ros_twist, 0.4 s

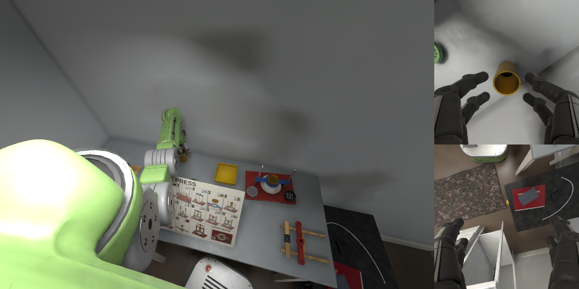R 206 -560 262, 0 0 -100, 100 1 0, 126, tips 18 -74 147, 18 74 147, -18 74 147, -18 -74 147. L 535 507 100, 0 0 -100, 43 90 0, 55, tips 19 35 147, 18 -36 146, -18 -35 146, -18 36 146. Base. Head 28 50. Camera 101 36 875, 56 30 -77, 47 -88 0

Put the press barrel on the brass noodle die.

right_twist: {linear: {x: 0.000, y: 0.000, z: 0.000}, angular: {x: 0.00, y: 0.00, z: 0.00}}
right_gripper: {position: 0.126}
right_thumb: {thumb_x: 0.000, thumb_y: 0.000, thumb_z: 0.000}
right_index: {index_x: 0.000, index_y: 0.000, index_z: 0.000}
right_middle: {middle_x: 0.000, middle_y: 0.000, middle_z: 0.000}
right_ring: {ring_x: 0.000, ring_y: 0.000, ring_z: 0.000}
left_twist: {linear: {x: 0.000, y: -0.001, z: -0.063}, angular: {x: 0.00, y: 0.00, z: 0.00}}
left_gripper: {position: 0.041}
left_thumb: {thumb_x: 0.000, thumb_y: -0.015, thumb_z: 0.000}
left_index: {index_x: 0.000, index_y: 0.013, index_z: 0.000}
left_middle: {middle_x: 0.000, middle_y: 0.013, middle_z: 0.000}
left_ring: {ring_x: 0.000, ring_y: -0.013, ring_z: 0.000}
cmd_vel: {linear: {x: 0.000, y: 0.000}, angular: {z: 0.000}}
head: {pan: 0.00, tilt: 0.00}
